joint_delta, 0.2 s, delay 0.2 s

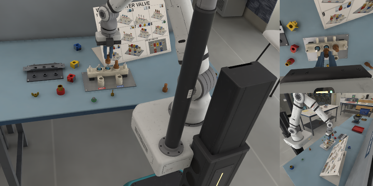R joints -25 25 114 0 41 33, 490 204 126, 0 0 -100, -13 -99 0, 14. Torso joints 526. Base. Camera -607 564 893, 68 -34 -65, -38 -92 9

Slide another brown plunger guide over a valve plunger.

R499503504500494501486 B500500500
